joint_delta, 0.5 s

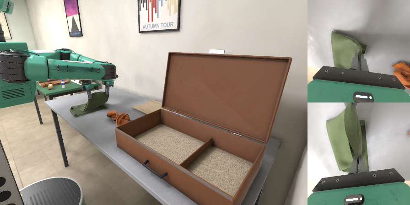R joints 81 10 -97 98 -108 74 91, 520 106 931, 14 17 -98, 2 -99 -17, 5. L joints 90 15 -108 69 -83 86 53, 668 101 932, -14 17 -98, -1 -98 -17, 6. Torso joints 687. Base. Camera -12 -1155 1345, 66 66 -35, 71 -71 -1

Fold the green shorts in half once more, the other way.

R437581506541446383473497 L475409453418468543513498 B500500500
